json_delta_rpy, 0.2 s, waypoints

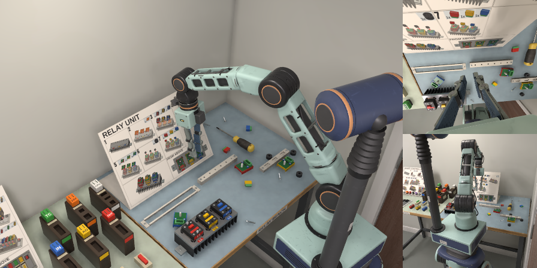R 525 146 167, -18 -5 -98, 30 -95 0, 22. Base. Camera -496 985 1382, 58 -49 -65, -62 -78 4

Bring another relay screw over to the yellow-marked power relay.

{"arm": {"position": {"x": 37.1, "y": -38.0, "z": 7.0}, "rotation": {"roll": 1.5, "pitch": -4.7, "yaw": 2.4}}}
